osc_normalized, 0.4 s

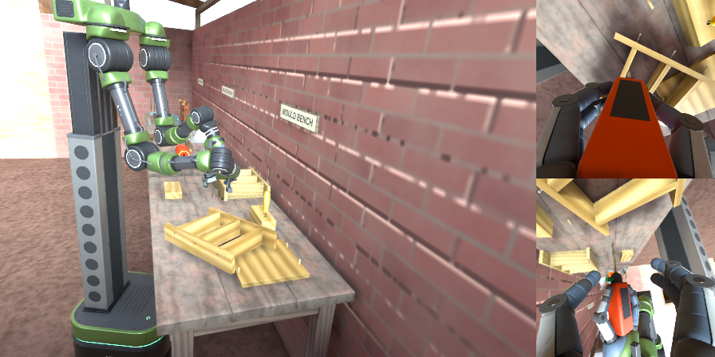R 484 -206 278, -47 62 -63, -83 -55 7, 70, tips 0 -44 146, 12 42 147, -12 43 147. L 445 -101 297, -5 -2 -100, 95 -31 -4, 35, tips 0 30 144, 12 -22 145, -12 -23 146. Base. Camera 723 -1503 745, -2 95 -31, 100 5 8

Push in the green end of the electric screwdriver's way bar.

[-0.051, 0.236, -0.055, 0.203, 0.071, 0.092, -0.11, 0.000, 0.000, 0.000, 0.000, 0.000, 0.000, 0.000, 0.000, 0.000, 0.000, 0.000, 0.000, 0.000, 0.000, 0.000, 0.67, 0.000, 0.000, 0.000, 0.000, 0.000, 0.000, 0.000, 0.000, 0.000, 0.000, 0.000, 0.000]
